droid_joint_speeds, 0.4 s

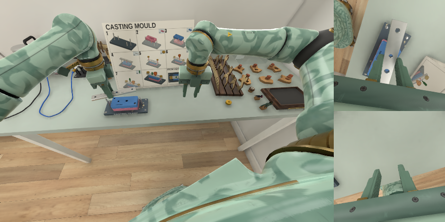R joints 108 61 -93 119 -123 109 -129, 462 -272 85, 0 0 -100, -47 -88 0, 36. L joints 100 9 -76 68 125 -125 3, 597 36 104, 0 -1 -100, 99 -14 0, 25. Torso joints 207. Base. Camera 193 -32 430, 53 -26 -81, -43 -90 0

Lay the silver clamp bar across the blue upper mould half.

[0.00, 0.00, 0.00, 0.00, 0.00, 0.00, 0.00, 0.67, -0.08, -0.09, 0.05, 0.01, -0.10, -0.02, -0.39, 1.00, 0.000, 0.000, 0.000, 0.000]
